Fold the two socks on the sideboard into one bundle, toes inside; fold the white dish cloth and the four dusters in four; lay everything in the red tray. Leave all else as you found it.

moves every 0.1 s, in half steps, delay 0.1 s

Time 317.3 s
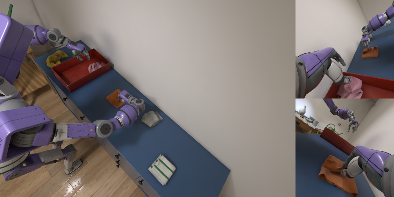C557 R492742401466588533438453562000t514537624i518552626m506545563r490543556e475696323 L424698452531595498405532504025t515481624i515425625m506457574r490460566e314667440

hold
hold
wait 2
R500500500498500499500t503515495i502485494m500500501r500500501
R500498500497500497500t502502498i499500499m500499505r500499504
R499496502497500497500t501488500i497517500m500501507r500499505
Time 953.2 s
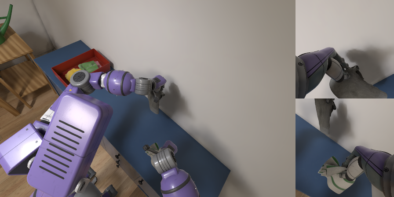C557 R554685292493599492566511574005t515527625i522548625m507547625r490543556e572651209 L550666377521595523436531429004t516471624i526453625m506453626r490456555e453647360

B501527500
B500528500
B500530500
R497498500 B500531500
B500532500
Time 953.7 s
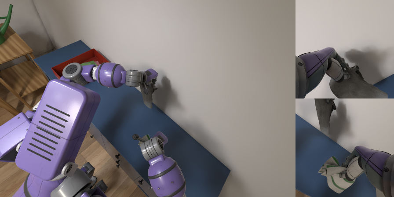C557 R542685302493599492566511574005t515527625i522548625m507547625r490543556e561651219 L539666387521595523436531429004t516471624i526453625m506453626r490456555e442647371

B500534499
R500500500 B500534499
B500535500
B500536500
B501537500
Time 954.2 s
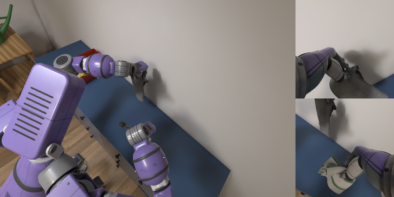C557 R528685315493599492566511574005t515527625i522548625m507547625r490543556e547651231 L525666400521595523436531429004t516471624i526453625m506453626r490456555e428647383

B501539499
B500539499
B500539500
B500540500
B500540500
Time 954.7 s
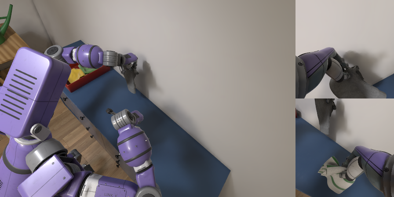C557 R511685330493599492567511574005t515527625i522548625m507547625r490543556e528651248 L508666415521595523436531430004t516471624i526453625m506453626r490456555e410647400

B500540500
B500541500
B501540499
B501541499
B500541500
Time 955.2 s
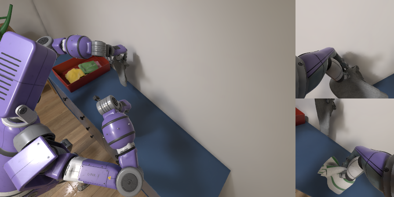C557 R495685345493599492567511574005t515527625i522548625m507547625r490543556e512651263 L492666430521595523436531430004t516471624i526453625m506453626r490456555e394647415

B500541500
L497498500 B500540500
B500540499
B500538499
B500539500
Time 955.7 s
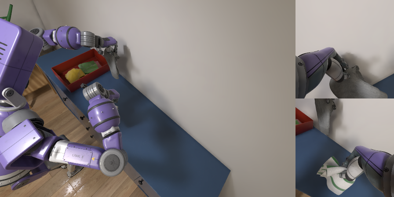C557 R481685358493599492567511574005t515527625i522548625m507547625r490543556e499651275 L477666443521595523436531430004t516471624i526453625m506453626r490456555e381647427

B500538500
B501536500
B501536500
B500536499
B500534499
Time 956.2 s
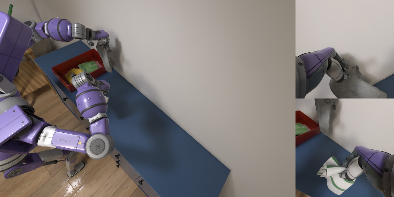C557 R466685372493599492567511574005t515527625i522548625m507547625r490543556e484651289 L463666457521595523436531430004t516471624i526453625m506453626r490456555e366647441

B500533500
B500532500
B500530500
B500528500
B500527500
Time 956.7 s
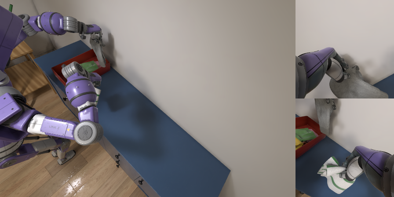C557 R453685384493599492567511574005t515527625i522548625m507547625r490543556e471651300 L450666469521595523436531430004t516471624i526453625m506453626r490456555e353647453

B500526499
B501525499
B501523500
B500521500
B500519500
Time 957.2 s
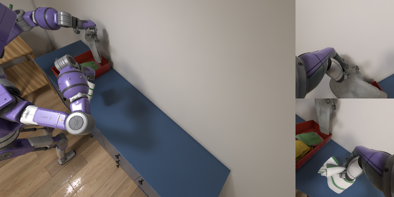C557 R443685393493599492567511573005t515527625i522548625m507547625r490543556e461651310 L440666478521595522436531430004t516471624i526453625m506453626r490456555e343647462

B500517500
B500515500
B500514500
B500512500
B500510500
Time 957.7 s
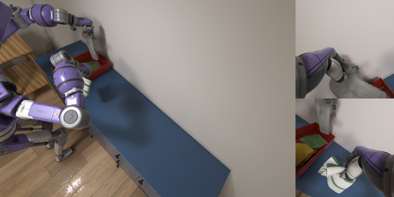C557 R436685399493599492567511573005t515527625i522548625m507547625r490543556e453651317 L433666484521595523436531430004t516471624i526453625m506453626r490456555e335647469

B500507500
B500506500
B500504500
hold
hold
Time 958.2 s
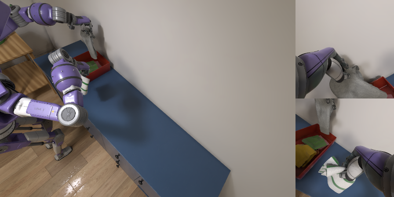C557 R434685401493599492567511573005t515527625i522548625m507547625r490543556e451651319 L431666486521595522436531430004t516471624i526453625m506453626r490456555e333647471

hold
hold
hold
hold
hold
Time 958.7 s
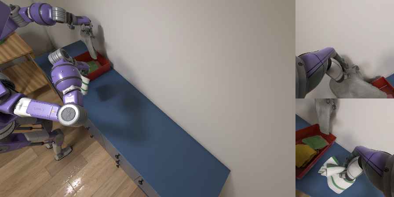C557 R434685401493599492567511573005t515527625i522548625m507547625r490543556e451651318 L431666486521595523436531430004t516471624i526453625m506453626r490456555e333647471

hold
hold
hold
hold
hold
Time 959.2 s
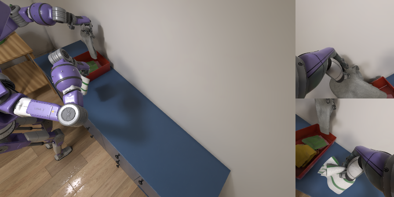C557 R434685401493599492567511573005t515527625i522548625m507547625r490543556e451651319 L431666486521595523436531430004t516471624i526453625m506453626r490456555e333647471

hold
hold
hold
hold
hold
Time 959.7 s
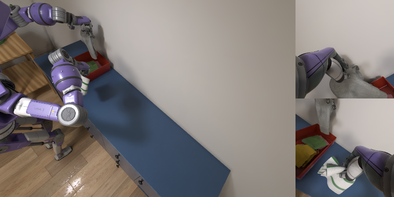C557 R434685401493599492567511573005t515527625i522548625m507547625r490543556e451651319 L431666486521595523436531430004t516471624i526453625m506453626r490456555e333647471

hold
hold
hold
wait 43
L500512506
L501524508501500498500
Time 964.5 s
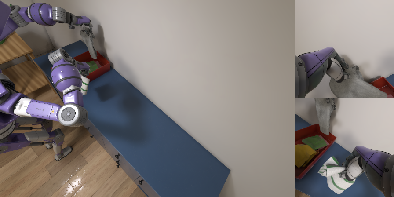C557 R434685401493599492567511573005t515527625i522548625m507547625r490543556e451651319 L431666486521595523436531430004t516471624i526453625m506453626r490456555e333647471

L501530511
L501530511503500497500
L501528511
L501530511501500498500
L502528513503500500500
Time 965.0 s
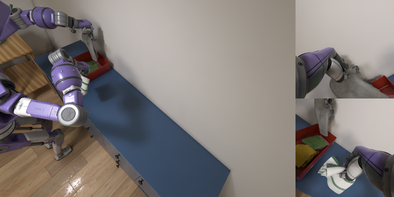C557 R434685401493599492567511573005t515527625i522548625m507547625r490543556e451651319 L432673488522595524436533430004t516471624i526453625m506453626r490456555e332652472

L501530511
L500522506501500498500
L499520502
L500518500
L500516500
